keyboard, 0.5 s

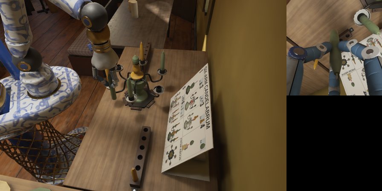R -149 476 525, 0 100 -1, 98 0 18, 13, tips 0 -13 146, 14 8 146, -12 7 146. Base. Camera 1551, -4 72 69, 100 5 0

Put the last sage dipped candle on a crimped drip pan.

> a18 r50 w117 x13
